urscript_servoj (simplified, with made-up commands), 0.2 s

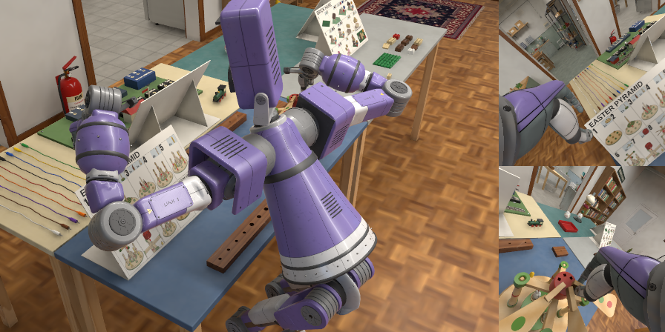R joints 136 113 -88 137 56 -92 68, 337 -491 248, 5 -10 -99, 63 -77 11, 0, tips 15 37 124, 16 56 125, 7 45 63, -10 43 55. L joints 39 91 36 123 94 -97 35, 383 359 389, 0 0 -100, -100 -4 0, 24, tips 15 -19 124, 15 -75 126, 6 -43 74, -10 -40 66. Torso joints 374. Base. Camera -684 946 1167, 54 -61 -58, -74 -67 0
right: servoj([2.3653, 1.9657, -1.5397, 2.3853, 0.9713, -1.6073, 1.1938])
right: rq_move(255)
right: set_thumb([0.015, 0.037, 0.124])
right: set_index([0.016, 0.056, 0.125])
right: set_middle([0.007, 0.045, 0.063])
right: set_ring([-0.010, 0.043, 0.055])
left: servoj([0.6860, 1.5932, 0.6339, 2.1434, 1.6448, -1.6933, 0.6170])
left: rq_move(190)
left: set_thumb([0.015, -0.019, 0.124])
left: set_index([0.015, -0.075, 0.126])
left: set_middle([0.006, -0.043, 0.074])
left: set_ring([-0.010, -0.040, 0.066])
set_torso([0.374])
set_base([0.000, 0.000, 0.0000])

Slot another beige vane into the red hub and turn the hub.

right: servoj([2.3427, 1.8993, -1.5307, 2.3931, 0.9542, -1.7404, 1.3559])
right: set_thumb([0.017, 0.052, 0.120])
right: set_index([0.019, 0.043, 0.120])
left: servoj([0.6869, 1.5929, 0.6345, 2.1437, 1.6452, -1.6941, 0.6172])
left: rq_move(191)
left: set_index([0.014, -0.075, 0.125])
